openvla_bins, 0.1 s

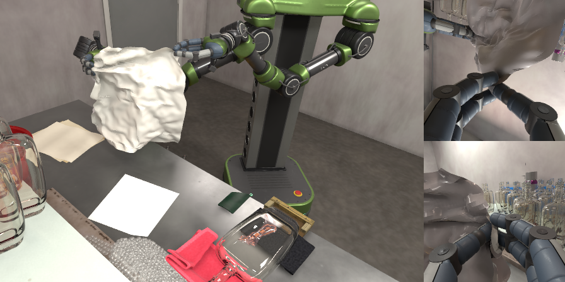R -343 -212 894, 11 49 -87, -99 0 -13, 0, tips 0 -5 145, 12 3 146, -12 2 147. L -96 -257 892, -90 25 -36, 44 59 -68, 0, tips 0 3 145, 12 -4 147, -12 -3 147. Camera 1403, 7 -83 -55

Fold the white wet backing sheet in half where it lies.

128 131 129 129 127 129 0 128 128 128 128 128 128 128 128 128 129 131 129 130 127 129 0 128 128 128 128 128 128 128 128 128
